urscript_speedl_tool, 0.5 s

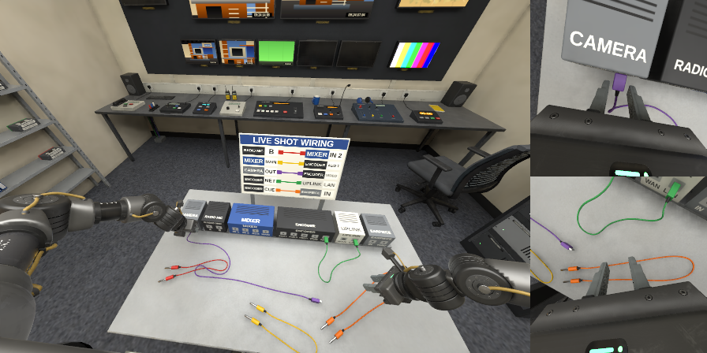R 360 669 202, -22 93 31, 82 0 57, 35. L -342 736 445, 4 94 35, 100 -1 -10, 32. Base. Camera 799, 0 67 74, 100 0 0

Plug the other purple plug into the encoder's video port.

speedl(in_tool([0.000, 0.000, 0.000, 0.00, 0.00, 0.00]), a=5) # right
rq_move(174) # right
speedl(in_tool([-0.076, 0.026, -0.133, -0.11, 0.01, 0.29]), a=5) # left
rq_move(174) # left
set_base([0.000, 0.000, 0.002])
